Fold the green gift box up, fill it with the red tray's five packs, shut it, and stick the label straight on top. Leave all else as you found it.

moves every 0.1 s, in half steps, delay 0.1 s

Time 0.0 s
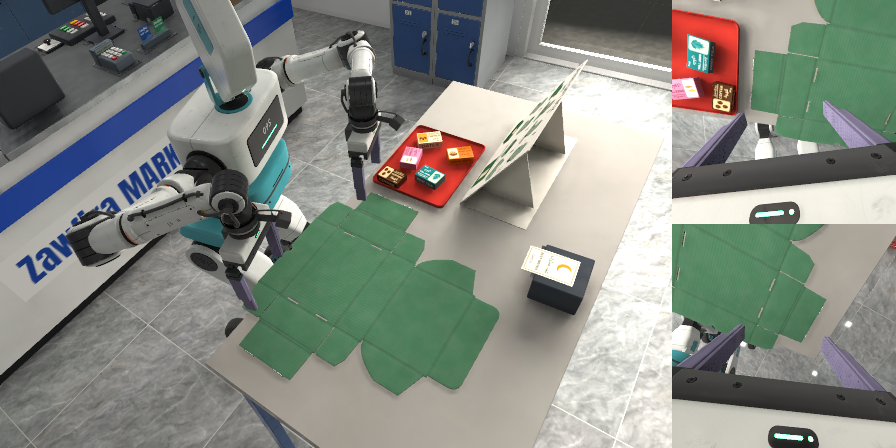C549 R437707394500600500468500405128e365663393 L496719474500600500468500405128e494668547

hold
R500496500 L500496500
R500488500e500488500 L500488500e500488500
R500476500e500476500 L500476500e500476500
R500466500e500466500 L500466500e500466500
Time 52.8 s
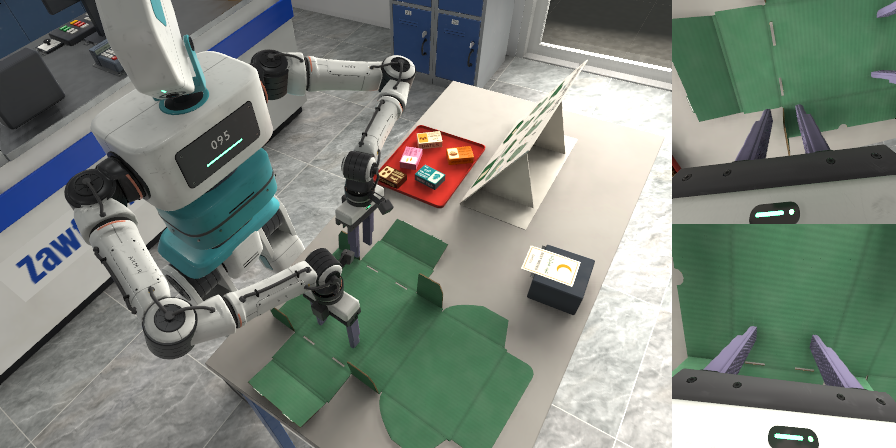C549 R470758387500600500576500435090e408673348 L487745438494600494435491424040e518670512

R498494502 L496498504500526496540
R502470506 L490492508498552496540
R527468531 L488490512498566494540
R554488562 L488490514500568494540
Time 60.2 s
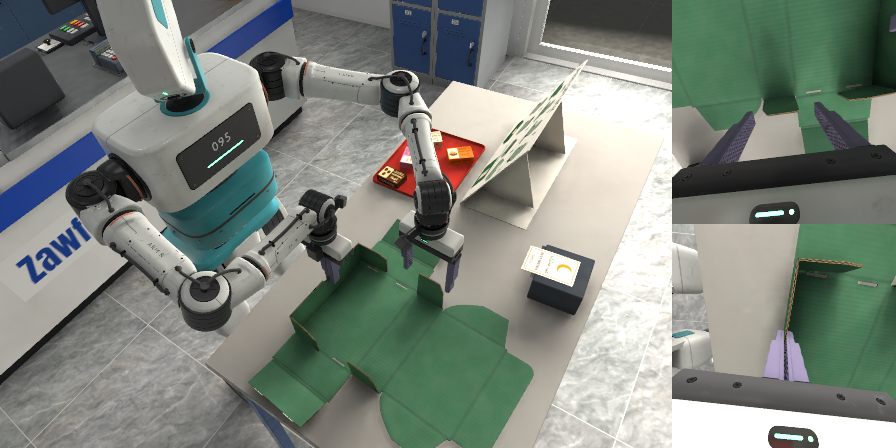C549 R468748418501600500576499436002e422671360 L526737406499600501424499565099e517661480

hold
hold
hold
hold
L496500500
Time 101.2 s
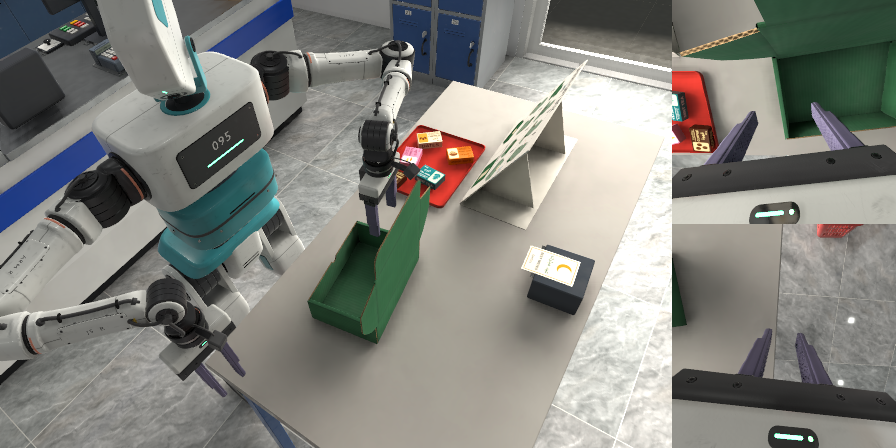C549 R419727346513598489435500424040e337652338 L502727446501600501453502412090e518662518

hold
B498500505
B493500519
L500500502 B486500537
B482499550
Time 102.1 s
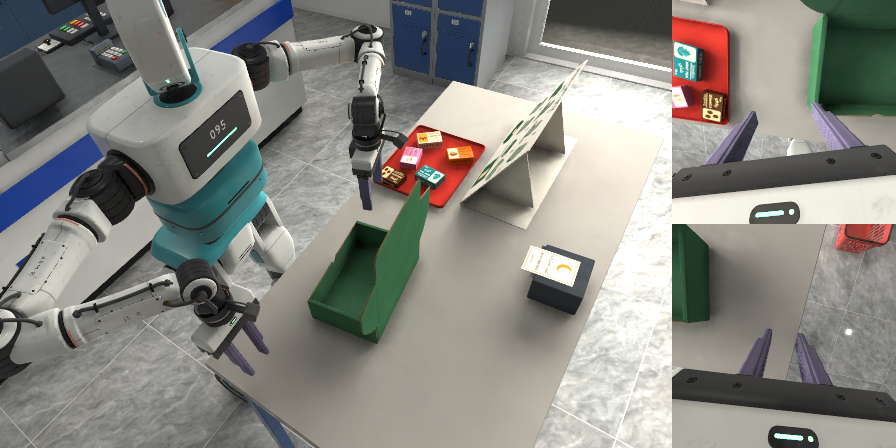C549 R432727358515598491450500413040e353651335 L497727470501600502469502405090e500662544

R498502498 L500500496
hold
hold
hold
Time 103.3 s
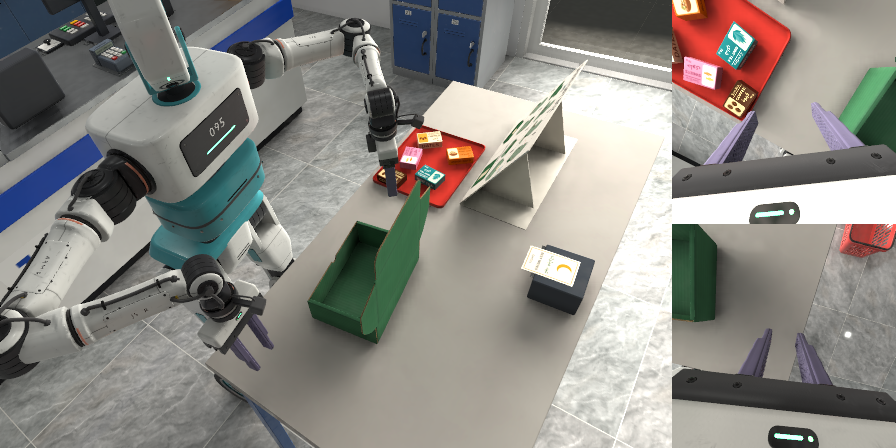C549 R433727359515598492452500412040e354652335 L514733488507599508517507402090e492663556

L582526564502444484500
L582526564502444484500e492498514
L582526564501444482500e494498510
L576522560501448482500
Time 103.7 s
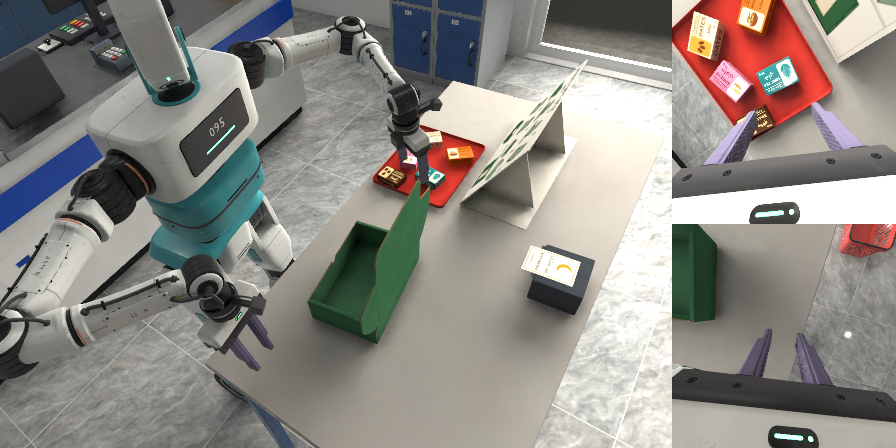C549 R433727359515598492452500412040e354652335 L532739502513598515558504419090e490663560

L547514537500468488500
L516504512
L502500500
hold
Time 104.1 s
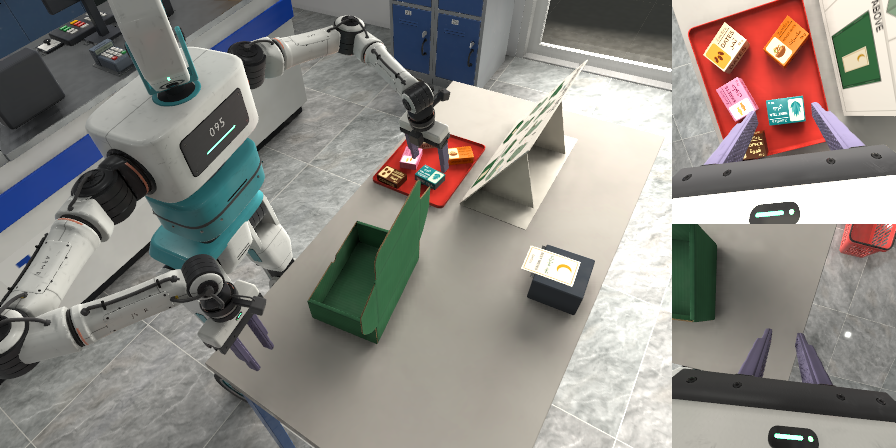C549 R433727359515598491452500412040e354652335 L541741509516597517573500432090e490664560

L500506500500500500497
L500530500
L502554500500502500500
L502560498
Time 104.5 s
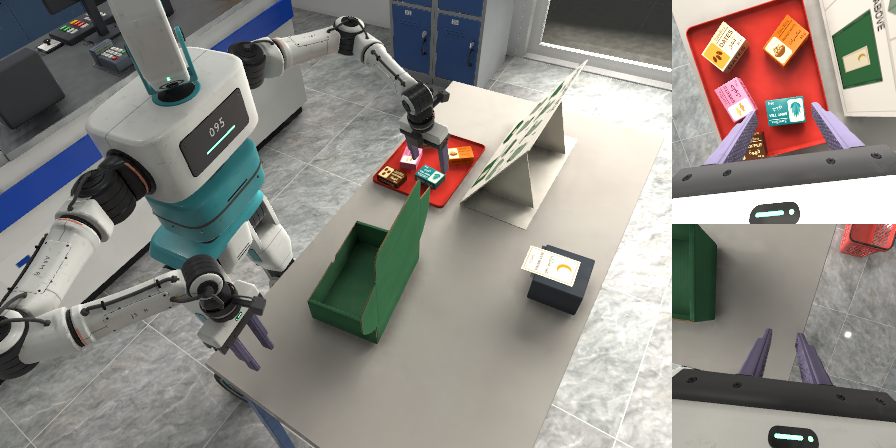C549 R433727359515598492452500412040e354652335 L541746509517597518573500432089e490666559

L500552498
L500534500
L500518500
L500508500
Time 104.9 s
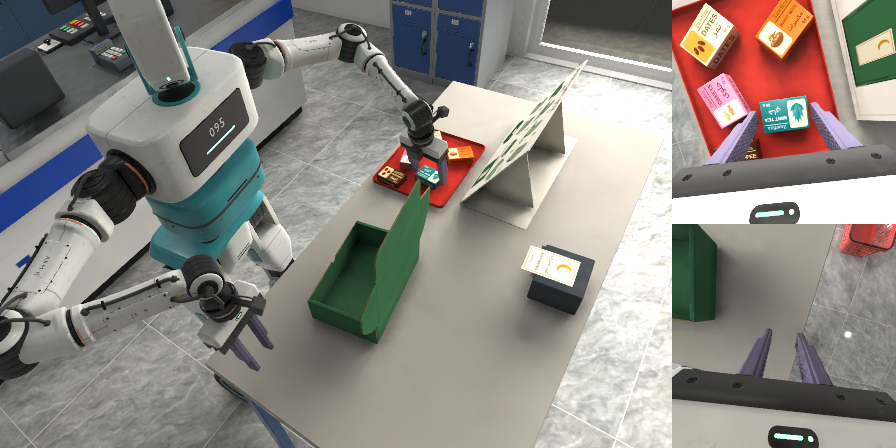C549 R433727359515598492452500412040e354652335 L541755509517597518572500431087e490669558

hold
L500500500
L500500498500500500472
hold
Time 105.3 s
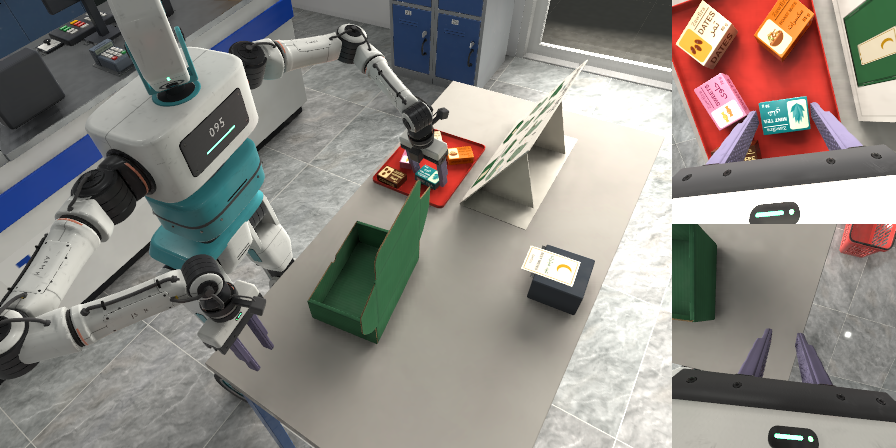C549 R433727359515598491452500412040e354652335 L541756509517597517572500431087e490669558

hold
hold
hold
hold
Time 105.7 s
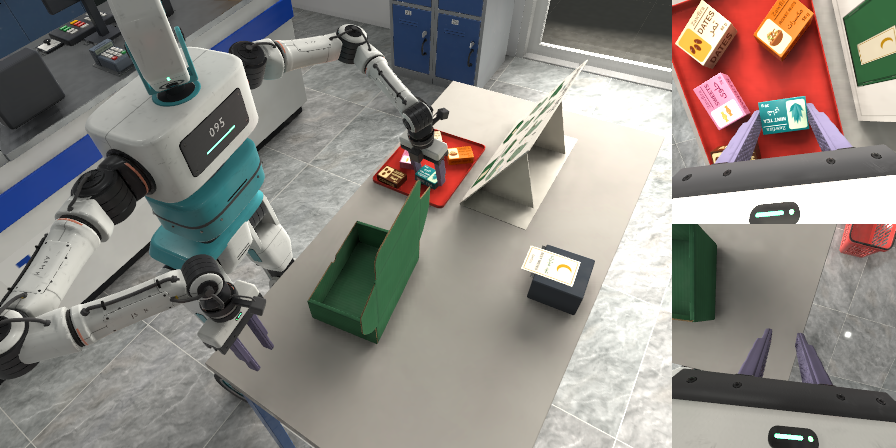C549 R433727359515598492452500412040e354652335 L541756509517597517572500431072e490669558

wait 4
L500498500
hold
hold
hold
L500480500
L500458500
L500436500
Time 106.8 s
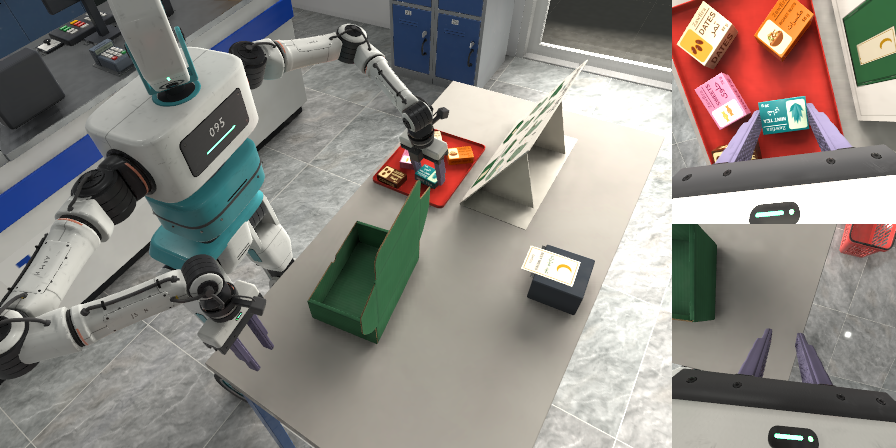C549 R433727359515598492452500412040e354652335 L541753509517597517572500431072e490668559

L496426496500502502500e502472506
L475438461500518504500e506476498
L452458427500534504500
L441470410500542504500
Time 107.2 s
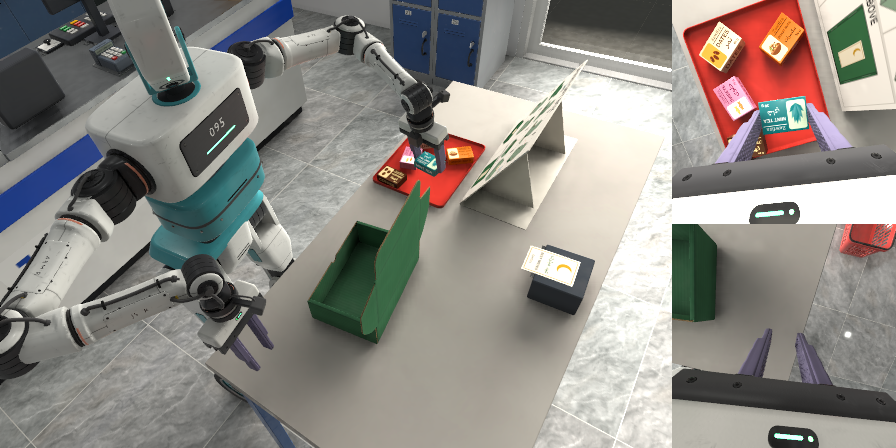C549 R433727359515598491452500412040e354652335 L537739503517597515565500424072e491663558

L439474408498542504500
L439474410498542504500
L436472412498542504500
L434470414498542504500e523492451
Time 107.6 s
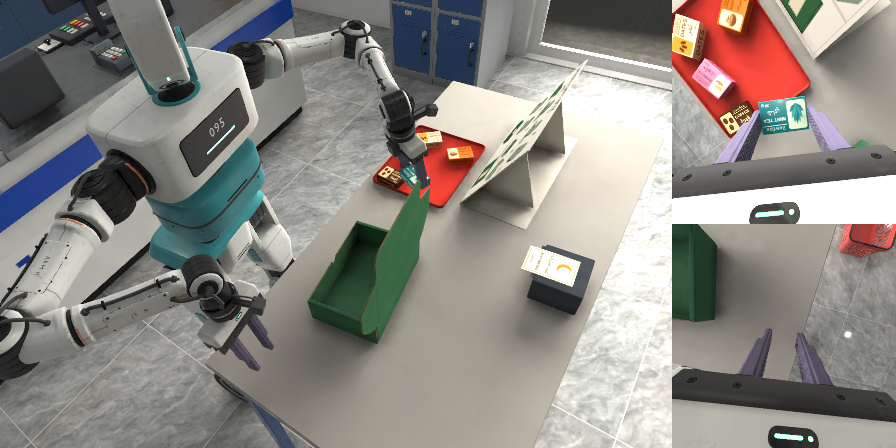C549 R433727359515598491452500412040e354652335 L526734486519598509542501409072e495664552

L436468414498542502500
L443470410498542500500
L451478403498544500500
L463488397498544500500
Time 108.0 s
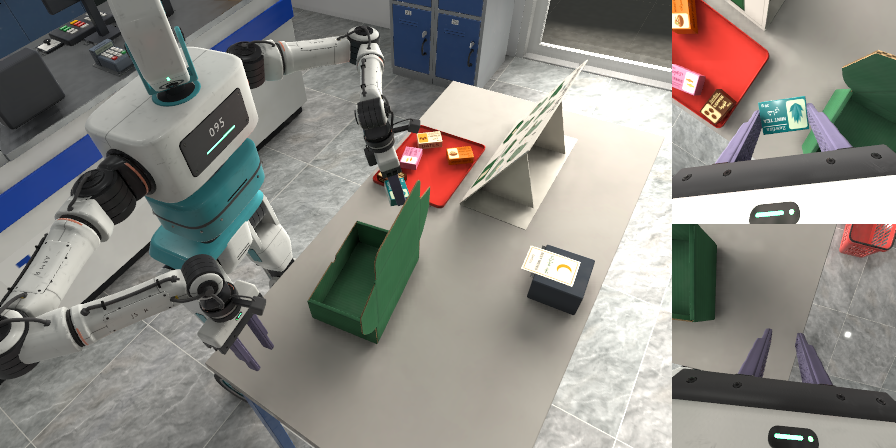C549 R433727359515598491452500412040e355652335 L511727464520598501506500400072e501663536

L473498393498542498500
L481508389498542496500e511500412
L487516390498542496500
L495522390498542496500
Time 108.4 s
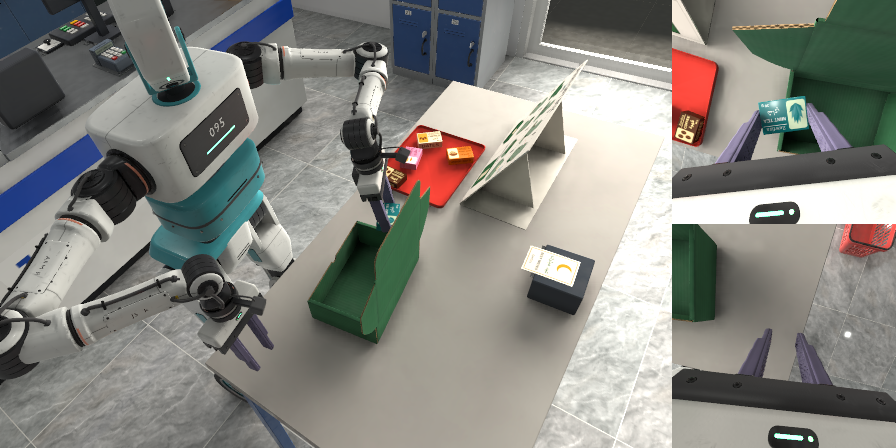C549 R433727359515598491452500412040e355652335 L505727440521598494474500403072e503664516

L499526400498540494500
L500518438498524496500
hold
hold
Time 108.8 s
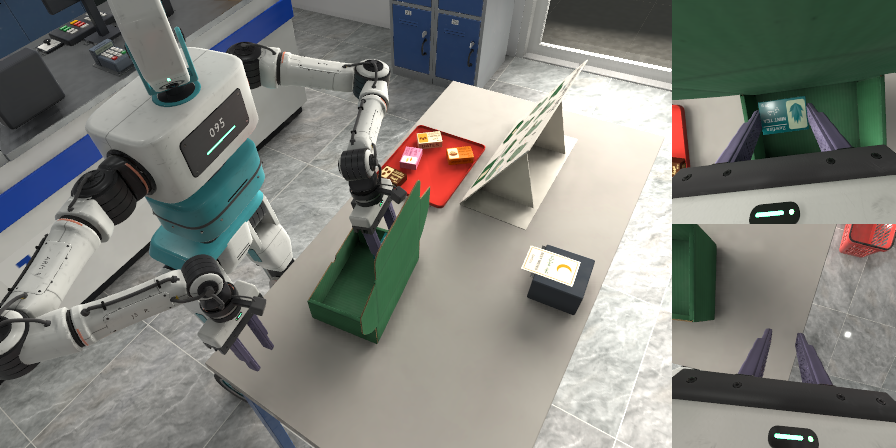C549 R433727359515598491452500412040e354652335 L505731423521597490453501412072e502666505

L502500502498500500500
hold
L500506500
L500540502
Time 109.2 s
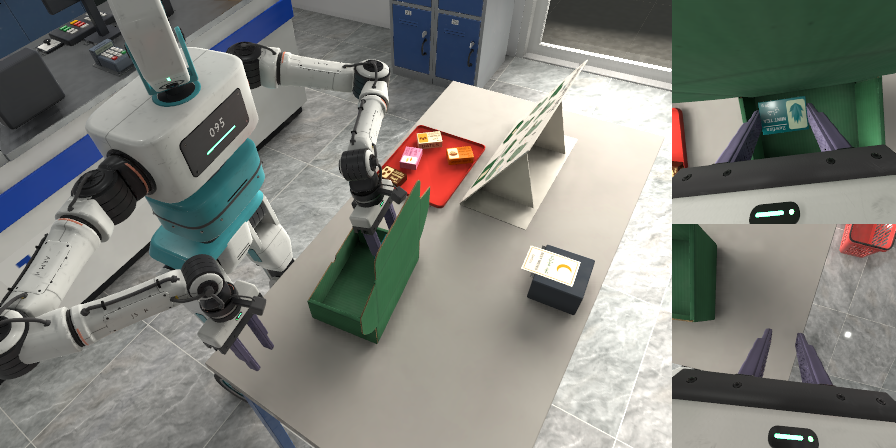C549 R433727359515598492452500412040e354652335 L505731423521597488453500412072e502666505

L502576500
L502590500e490538498
L500582500e490534498
L500564500e492528498
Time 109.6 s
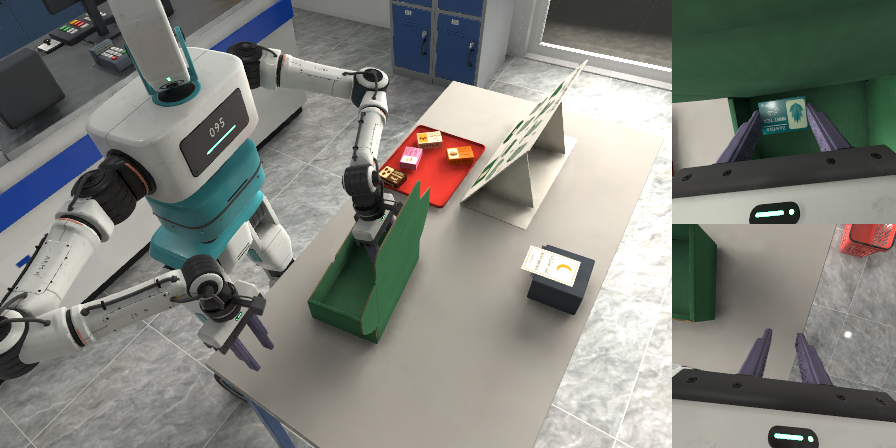C549 R433727359515598491452500412040e354652335 L505744423521597489453500412072e501672505

L500544500
L500526500
L500514500500500500514
L500506500500500500512
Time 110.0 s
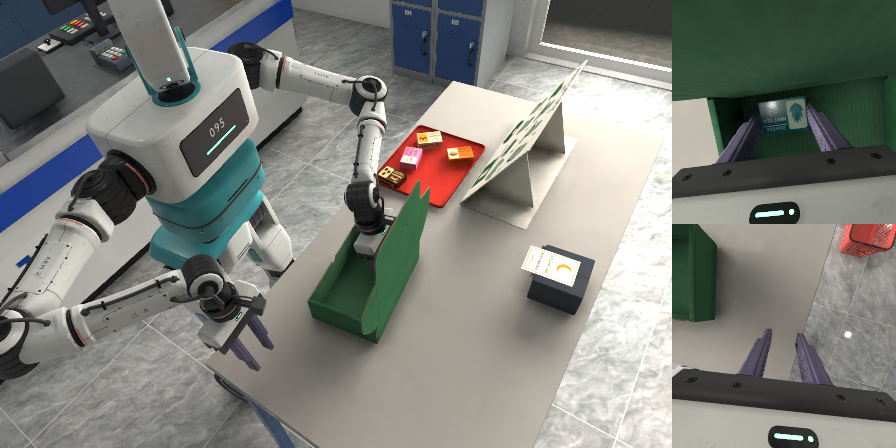C549 R433727359515598492452500412040e354652335 L505755423521597489453500412072e499677505

hold
hold
hold
hold
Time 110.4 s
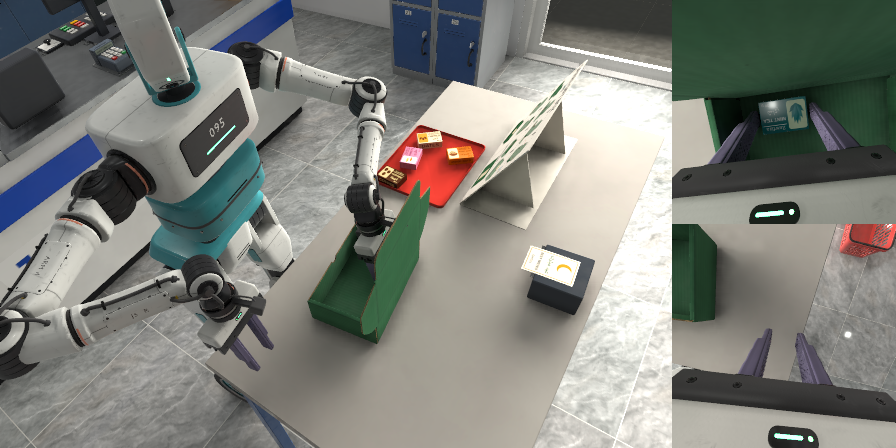C549 R433727359515598492452500412040e354652335 L505756423521597488453500412084e499677505

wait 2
L500458500
L500416500
L500398500
L502406508500500500507e512452506
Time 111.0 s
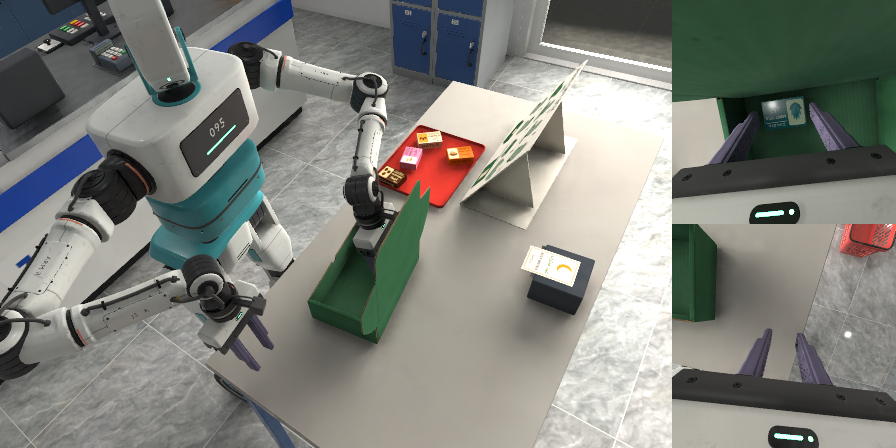C549 R433727359515598492452500412040e354652335 L505744423521597488453500412084e501671506

L511434546500498498500e513462542
L522464587e511474588
L525486609500498498500
L527492613498496496500
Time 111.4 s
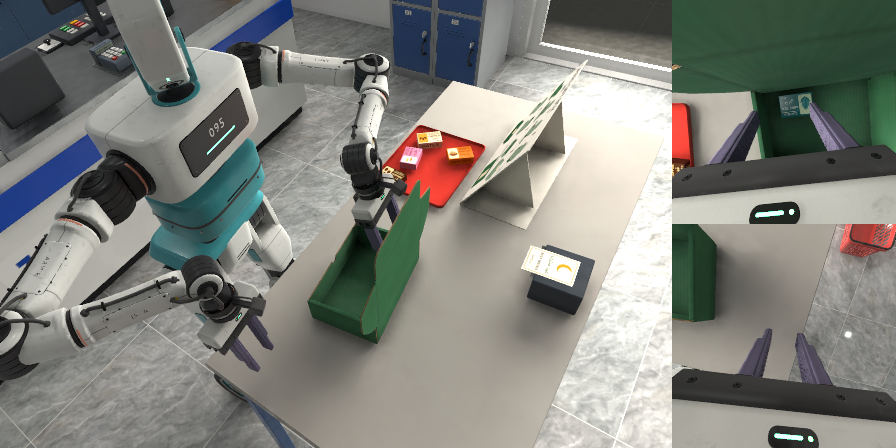C549 R433727359515598492452500412040e354652335 L507732433523597488454500411088e503666516

L527498613
L527500613500496498500
L527502611500496496500
L527502611500496496500
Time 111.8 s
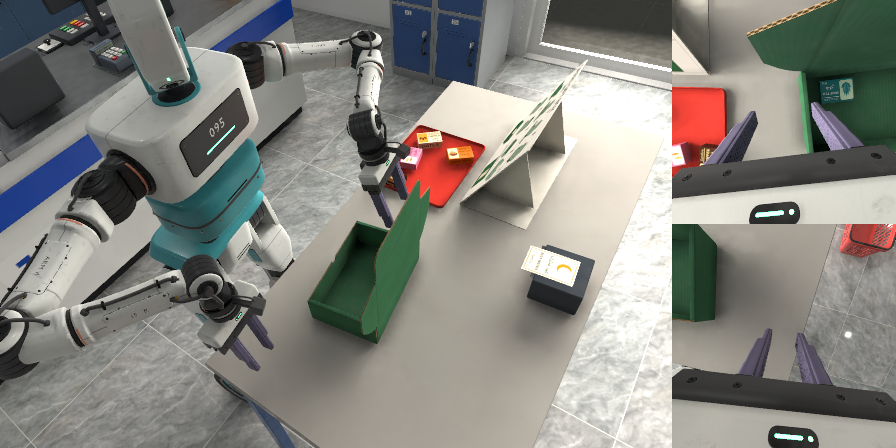C549 R433727359515598492452500412040e354652335 L514731461526596487456500410091e497664547

L527502613500496496500e445476606
L525504613
L527504611500498498500
L527508611498496496500
